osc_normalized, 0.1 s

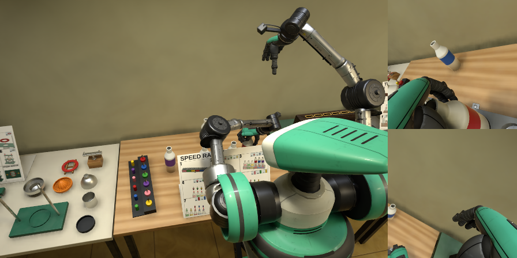R 496 -58 606, 0 0 -100, 100 -9 0, 96, tips 15 -12 123, 21 106 124, 4 106 125, -13 107 122, -28 104 102. L 520 -44 158, 0 0 -100, -73 -68 0, 48, tips 16 -14 124, 24 -77 125, 6 -78 125, -10 -43 56, -22 -42 51. Base. Camera -334 378 1049, 74 -12 -66, -16 -99 0

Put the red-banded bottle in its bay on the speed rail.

[0.000, 0.000, 0.000, 0.000, 0.000, 0.000, -1.00, 0.000, 0.000, 0.000, 0.000, 0.000, 0.000, 0.000, 0.000, 0.000, 0.000, 0.000, 0.000, 0.000, 0.000, 0.000, 0.000, 0.003, -0.021, -0.001, -0.002, 0.100, 0.31, 0.000, 0.000, 0.000, 0.000, 0.000, 0.000, 0.000, 0.000, 0.000, 0.000, 0.000, 0.000, 0.000, 0.000, 0.000, 0.000, 0.000, 0.000]
